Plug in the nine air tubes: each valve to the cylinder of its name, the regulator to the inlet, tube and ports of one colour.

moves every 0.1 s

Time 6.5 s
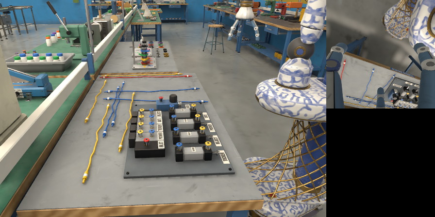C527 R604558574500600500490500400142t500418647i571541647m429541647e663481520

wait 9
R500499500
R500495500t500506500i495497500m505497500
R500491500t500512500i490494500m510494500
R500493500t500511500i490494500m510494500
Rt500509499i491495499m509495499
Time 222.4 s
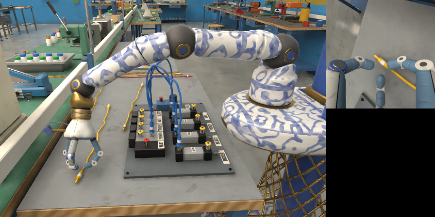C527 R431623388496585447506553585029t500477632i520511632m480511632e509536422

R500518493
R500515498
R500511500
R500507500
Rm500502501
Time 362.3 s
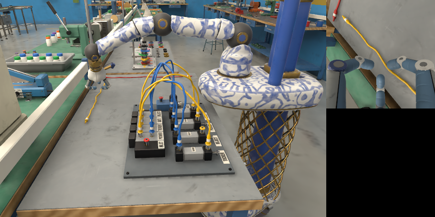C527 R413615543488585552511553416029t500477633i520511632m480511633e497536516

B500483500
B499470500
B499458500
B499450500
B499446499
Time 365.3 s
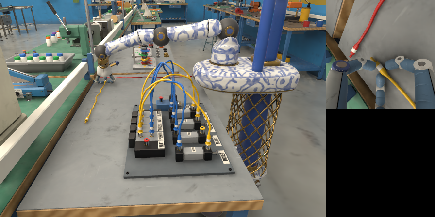C527 R409627596488585551512552416021t500482633i518508632m483509633e495556563

Rt500504500i496500501m505498500
Rt500504500i496501501
R499504502t500499500i496501501m504498500
Ri495500501m499501500
hold
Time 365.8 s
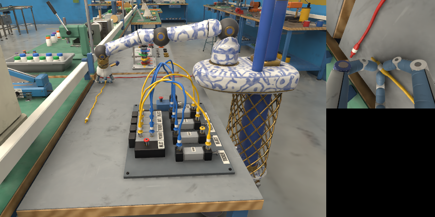C527 R409627597488585552511553416014t500484632i514505632m488507633e495557563

Ri495500501
Ri499503500m501500500
Rt500502499i497501499m504498499
Rt500504498i496501497m506497497
R499499500m505498497
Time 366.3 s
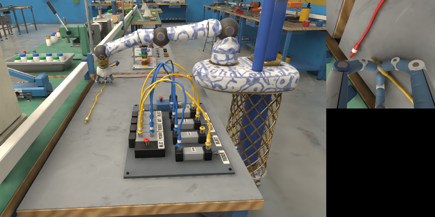C527 R409628597488585552511553416012t500485631i512504632m488506632e495557563

R499495500i494500497m505498497
R499490501i493499497m505498497
R500486500t500501500i493498496m506498497
R500483500i492497495m507498496
R500481500t500502499m508498495
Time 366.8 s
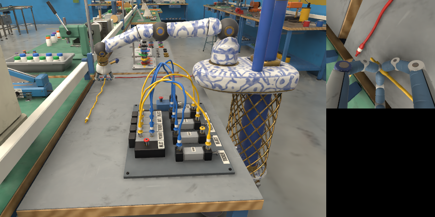C527 R408622597488585552511553416010t500487630i512504632m488506632e495549564

R500487500
Rt500501500
Ri491498494m508498495
Rt500500501
R501498500m509498495
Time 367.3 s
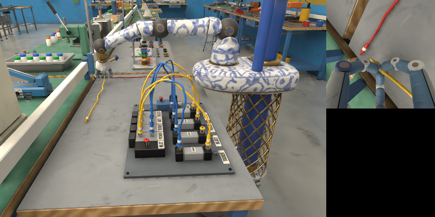C527 R408619597488585552511553416009t500488630i512504632m488506632e495546564

R502490499
R504480497500500499500
R506470495499500498500m509499495
R508463494498499496500
R511454494496498493500t500499501
